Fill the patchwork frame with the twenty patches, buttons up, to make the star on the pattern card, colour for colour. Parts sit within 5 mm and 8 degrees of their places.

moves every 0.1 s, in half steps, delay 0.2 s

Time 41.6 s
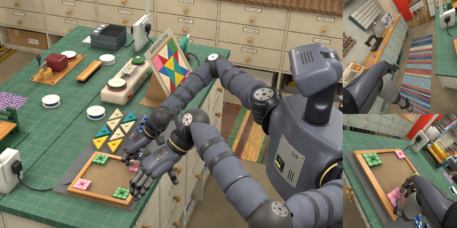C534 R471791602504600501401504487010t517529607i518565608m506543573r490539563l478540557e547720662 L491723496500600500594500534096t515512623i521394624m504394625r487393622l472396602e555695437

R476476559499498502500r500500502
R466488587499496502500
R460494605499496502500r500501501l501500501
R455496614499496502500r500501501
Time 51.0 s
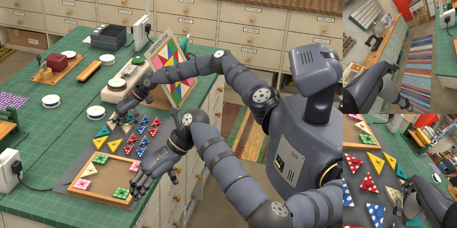C534 R457796669500600500402500480008t518531606i518564608m506543574r490541566l479539559e553718665 L491723496500600500594500534096t515512623i521394624m504394625r487393622l472396602e555695437

Rt500501500i500495500
Rt500496500i501495500
Rt500498500i500499500
Rt501502498i501497498m500500499
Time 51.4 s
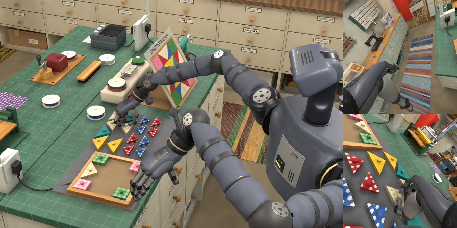C534 R457796669500600500402500480004t517532606i518559608m506543574r490541566l479539559e553718665 L491723496500600500594500534096t515512623i521394624m504394625r487393622l472396602e555695437

Rt501508497i501495496m500500497r500500497l501500497
R500496500t501510496i502492495
R500480500t500508497i501493496m500500497r500500497
R501462496t500508497i501491496m500500497r500500497l501501497
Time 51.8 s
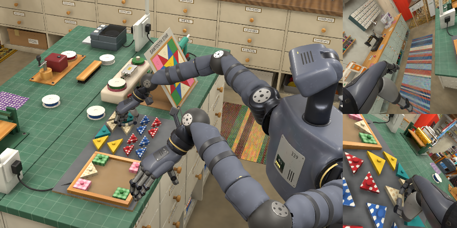C534 R457796669500600500402500480003t518533605i519558607m506544572r490541563l479539557e553718665 L491723496500600500594500534096t515512623i521394624m504394625r487393622l472396602e555695437

R503450482m500500497
R503450462m500500497r500500497
R507464433t501508496m500500497r500501497l500500498
R510480403e517496508
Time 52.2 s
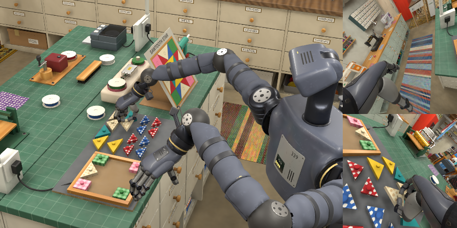C534 R458787666500600500402500480002t517534606i518558608m507544568r490541560l479540555e556715666 L491723496500600500594500534096t515512623i521394624m504394625r487393622l472396602e555695437

R512490384m500500497r500501497l500500498
R511492374
R514498371
R514500371m500501498r500501499l500501499
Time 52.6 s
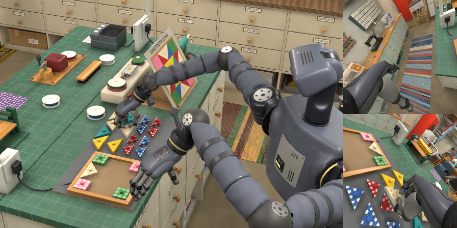C534 R460784643500600501402500480002t518534606i518558608m507544565r490542557l479540552e558715666 L491723496500600500594500534096t515512623i521394624m504394625r487393622l472396602e555695437

R514500371
R511500371
R512502370
R513504372
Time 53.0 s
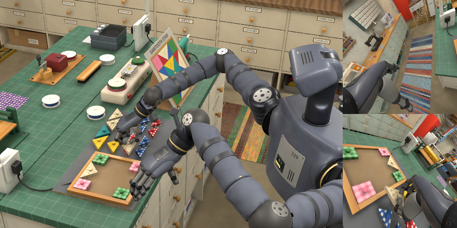C534 R463784619500600500402500480002t518534606i518558608m507545563r490542557l478541551e554716665 L491723496500600500594500534096t515512623i521394624m504394625r487393622l472396602e555695437

R512506380
R510510393e438522466
R508514422e451518469
R505514449
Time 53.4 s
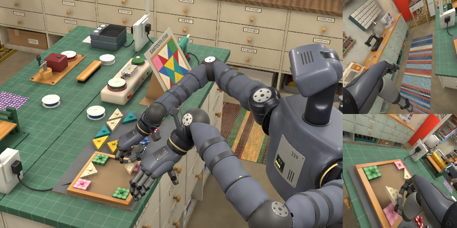C534 R466785590500600500402500480002t518534606i518558608m507545563r490543556l478541551e539723658 L491723496500600500594500534096t515512623i521394624m504394625r487393622l472396602e555695437

R505512476
R502502491
hold
hold
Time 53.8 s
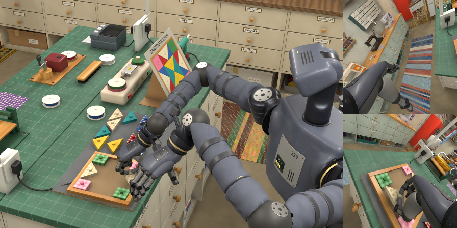C534 R467787583500600500402500480002t518534606i518558608m507545563r490543556l478541551e535725655 L491723496500600500594500534096t515512623i521394624m504394625r487393622l472396602e555695437

R500510500500502500500
R499520502
R500524503500502500500
R502522501
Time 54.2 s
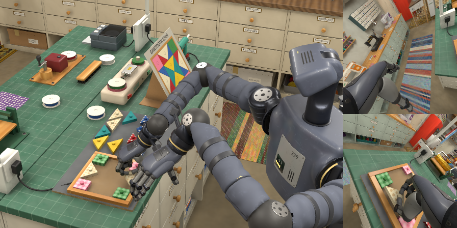C534 R467789583500600500402500481002t518534606i518558608m507545563r490543556l478541551e534726654 L491723496500600500594500534096t515512623i521394624m504394625r487393622l472396602e555695437

R501518498
R501514498
R501510498
R501508498
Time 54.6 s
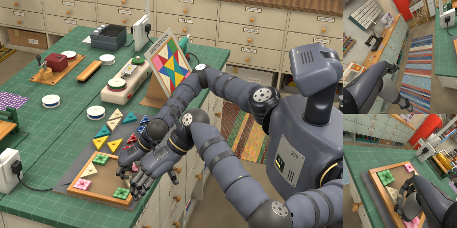C534 R467793583500600500402500482002t518534606i518558608m507545563r490543556l478541551e534727654 L491723496500600500594500534096t515512623i521394624m504394625r487393622l472396602e555695437

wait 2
Rt500506497i501493496l500501500
Rt500502499i500497499
Rt500499500i500501500l500499500
Rt500497500i500502500l500499500
Rt500496500i500503500
Rt500496501i499503500
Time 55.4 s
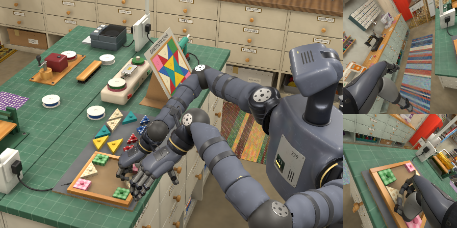C534 R467794583500600500402500482004t518533606i518559608m507545563r490543556l478541551e534728654 L491723496500600500594500534096t515512623i521394624m504394625r487393622l472396602e555695437

Rt500498500
Ri499503500
hold
R500498500t500501500
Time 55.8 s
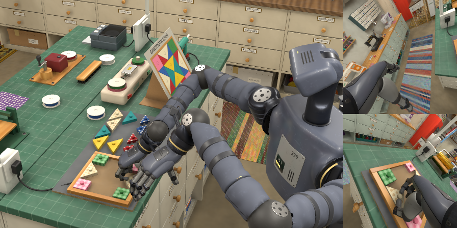C534 R467794583500600500402500482009t517529606i518563608m507545563r490543556l478541551e534728654 L491723496500600500594500534096t515512623i521394624m504394625r487393622l472396602e555695437

R500496500
R500482500i500501500m500500501r500500501l501500501
R500470503t500498500i500502500m500499505r500499502l501499503
R496462515500504500500i500502500m500498507r500498506
R492462534500510500500m500498508r500499504l500499506
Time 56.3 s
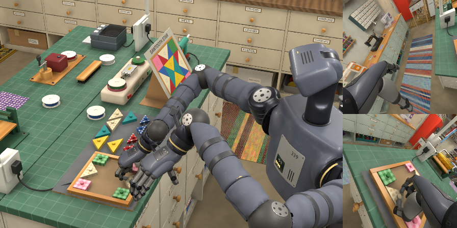C534 R467792583500600500402500482009t518530606i518564608m507545563r490543557l478541552e534727654 L491723496500600500594500534096t515512623i521394624m504394625r487393622l472396602e555695437

R483472562500520500500m500500506
R477484588500526500500m500501504r500500502
R474492605500530500500
R471496616500534500500r500500502l501500502
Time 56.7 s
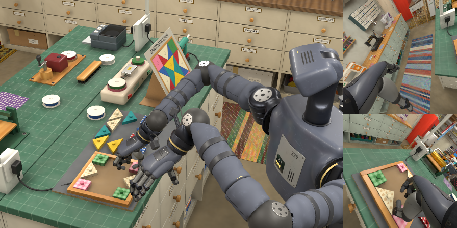C534 R464786592500600500400500492011t518528606i518566608m507543572r490541562l478539558e539723658 L491723496500600500594500534096t515512623i521394624m504394625r487393622l472396602e555695437

R472498619500536500500r500500502
R470500617500534500500m500500501
R470500617500534500500r500500502
R470500617500536500500
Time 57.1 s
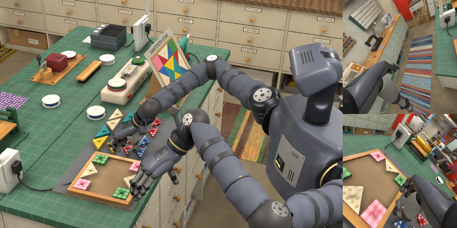C534 R458785617500600500401500517012t518528606i518566608m507544574r490541564l479539560e546720662 L491723496500600500594500534096t515512623i521394624m504394625r487393622l472396602e555695437

R470500617502536501500r500499501
R470500617502534501500
R470500617502534501500
R471502616500534500500
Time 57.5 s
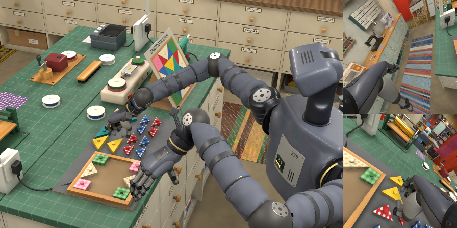C534 R451785642500600500409500541012t518528606i518566608m507544574r490540566l479539560e547719662 L491723496500600500594500534096t515512623i521394624m504394625r487393622l472396602e555695437

R472508609500532500500
R474514598502530501500
R481520573502522501500
R488520546503514500500e478506489
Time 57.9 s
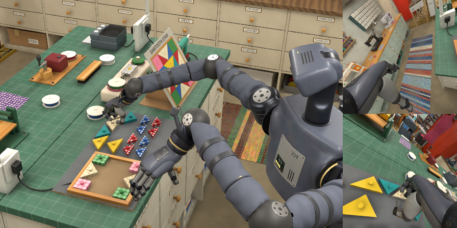C534 R445786666500600499421501562012t518528606i518566608m507544574r490540566l479539560e543722660 L491723496500600500594500534096t515512623i521394624m504394625r487393622l472396602e555695437

R496514522
R498502506502502501500
hold
hold
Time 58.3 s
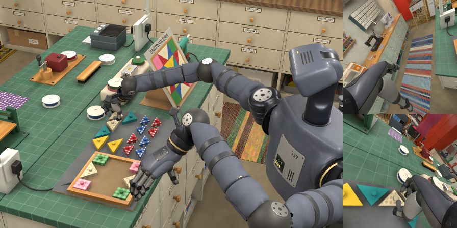C534 R443790675500600500427501569012t518528606i518566608m507544574r490540566l479539560e540723658 L491723496500600500594500534096t515512623i521394624m504394625r487393622l472396602e555695437

R501514498
R501528498
R501530498
R500522500t500504500i500496500
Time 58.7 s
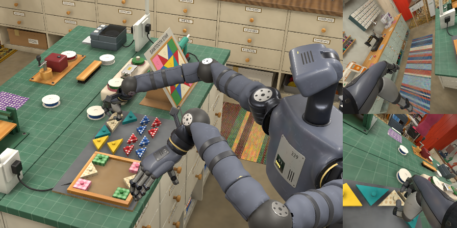C534 R443791674500600500427500569012t518528606i518566608m507544574r490540566l479539560e539724658 L491723496500600500594500534096t515512623i521394624m504394625r487393622l472396602e555695437

R500516500t500505500i501495500
R501508498i501495500
R501502498i501495500
Ri500495500
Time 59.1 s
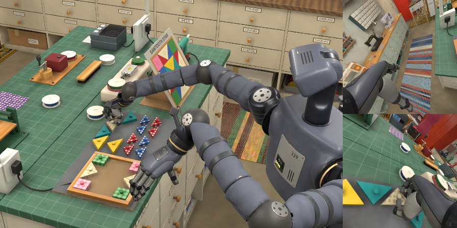C534 R443796675500600500427500569006t518531606i518562608m507544574r490540566l479539560e539725657 L491723496500600500594500534096t515512623i521394624m504394625r487393622l472396602e555695437

Rt500499500i500495500
R500502500t500500499i500498499
R500502500t501504498i501496497m500500497r500501498l500500498
Rt501508496i501494495r500500497
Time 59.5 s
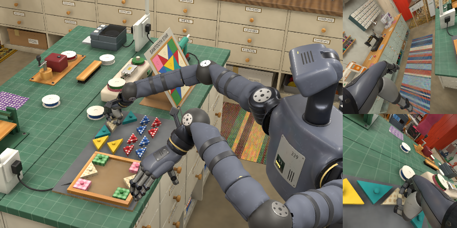C534 R443796674500600500427500569004t518531606i518558608m507544574r490540566l479539560e539725657 L491723496500600500594500534096t515512623i521394624m504394625r487393622l472396602e555695437

Rt501508496m500500497l501500497
Rt501509496i502491496m500500497r500500497
R500490500m500500497r500500497l501501497
R500470500t500508497m500500497
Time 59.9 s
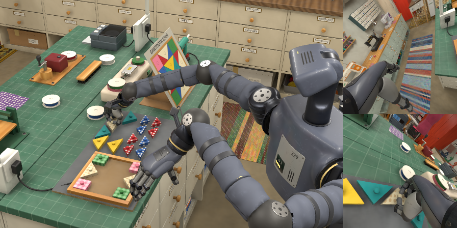C534 R443796674500600500427500569002t518534605i518558607m507544571r491540563l479539557e539725657 L491723496500600500594500534096t515512623i521394624m504394625r487393622l472396602e555695437

R502454491500496500500m500500497r500500497l500500498
R505448476500484500500m500500497l500500498
R509456452500468500500t501508496m500500497r499500497l500500498
R512472424500450500500
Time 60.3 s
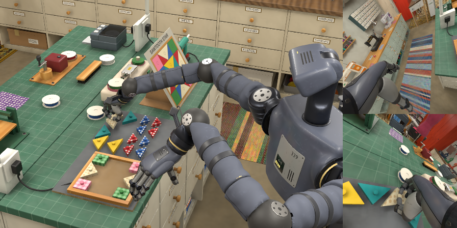C534 R443788672500600500424500565002t517534606i519558608m507544567r491540559l479540554e541722659 L491723496500600500594500534096t515512623i521394624m504394625r487393622l472396602e555695437

R516486402500434500500m500500497r499501498l500501498
R518494389500424500500
R520496383500420500500
R520498380498420499500m500501499r500502499l500501499
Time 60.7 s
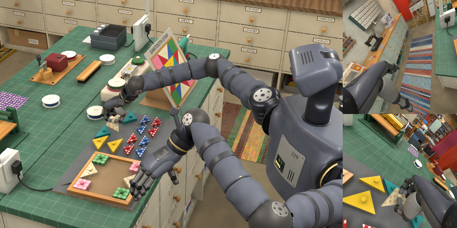C534 R446784653500600501403500526002t517534606i519558608m507544564r490541557l478541552e548719662 L491723496500600500594500534096t515512623i521394624m504394625r487393622l472396602e555695437

R520500380498420499500
R518504379497418500500
R519506384497420500500
R516508392498426499500
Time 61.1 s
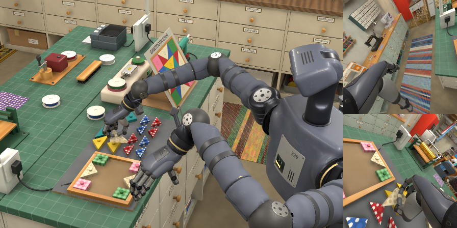C534 R451784628500600501405500468002t517534606i519558608m507545563r490542556l478542551e547720662 L491723496500600500594500534096t515512623i521394624m504394625r487393622l472396602e555695437

R514512411498440499500
R509516437498458499500
R506516465498476499500
R504508485500490500500
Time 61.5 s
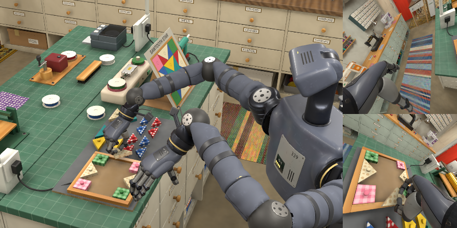C534 R454787609500600500428500430002t517534606i519558608m507545563r490542556l478542551e541723659 L491723496500600500594500534096t515512623i521394624m504394625r487393622l472396602e555695437

hold
R500498500
hold
R498500499500506500500e497492500
R496502499502514497500
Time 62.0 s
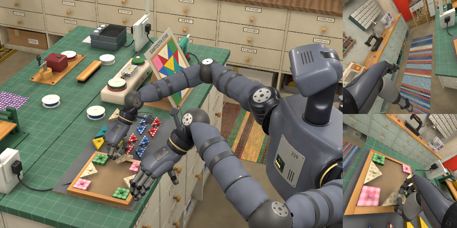C534 R454788607500600500431500427002t517534606i519558608m507545563r490542556l478542551e540724658 L491723496500600500594500534096t515512623i521394624m504394625r487393622l472396602e555695437

R496506499505516496500
R500514500
R500516500
R500520500
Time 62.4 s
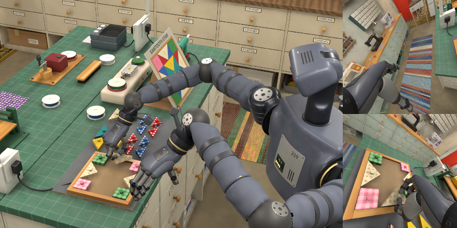C534 R453789607502600503426503433002t517534606i519558608m507545563r490542556l478542551e539723658 L491723496500600500594500534096t515512623i521394624m504394625r487393622l472396602e555695437

R500520500
R502518501
R502512501
R500508500
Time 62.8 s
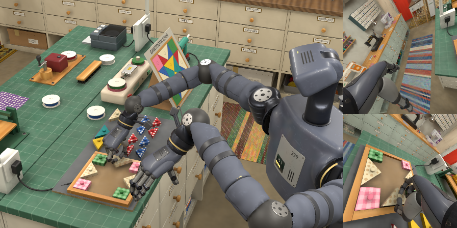C534 R454793608502600503425503433002t517534606i519558608m507545563r490542556l478542551e538724657 L491723496500600500594500534096t515512623i521394624m504394625r487393622l472396602e555695437

R500504500
hold
hold
hold
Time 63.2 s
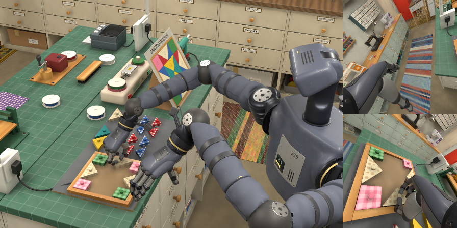C534 R454794608502600503425503433002t518534606i519558608m507545563r490542556l478542551e538724657 L491723496500600500594500534096t515512623i521394624m504394625r487393622l472396602e555695437

R503500500
hold
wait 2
Rt501504498i500495497
Rt499500500i500499500
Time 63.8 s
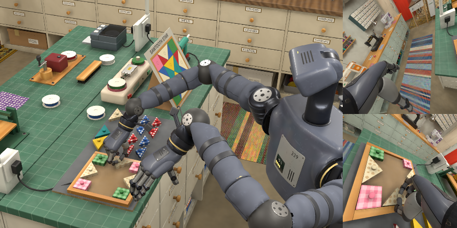C534 R454794608502600503425503433002t518534606i519558608m507545563r490542556l478542551e538724657 L491723496500600500594500534096t515512623i521394624m504394625r487393622l472396602e555695437

R500498500t500498500i500501500
Rt500497500i500503500
Rt500495501i500504500
Rt500496500i500504500
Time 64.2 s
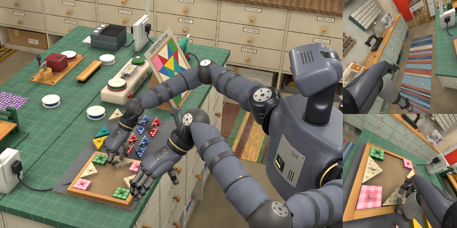C534 R454794608502600503425503433005t517532606i519559608m507545563r490542556l478542551e538724657 L491723496500600500594500534096t515512623i521394624m504394625r487393622l472396602e555695437

R500500500t500499500i500504500m500499503r500499502l500499501
Ri499502499m500499507r500497503l500500503
Rm500499509r500498506l500499504
Rr500499504
